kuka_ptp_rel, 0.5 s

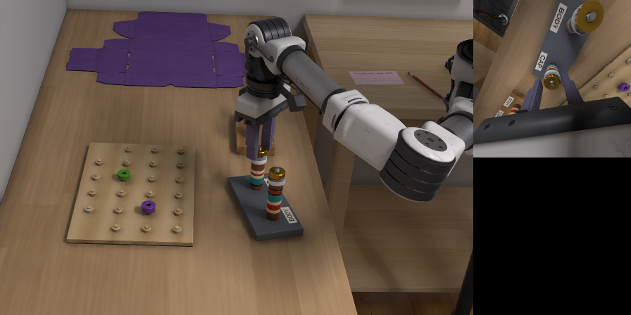R joints -71 97 75 119 76 100 158, 639 71 107, -1 0 -100, 48 87 -1, 38. Torso joints 581. Base. Camera 570 1344 866, 7 -85 -52, -99 -12 6

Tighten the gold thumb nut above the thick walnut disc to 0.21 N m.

PTP_REL {A1 -1.71, A2 6.21, A3 3.32, A4 0.19, A5 -3.57, A6 -6.27, A7 -54.05}
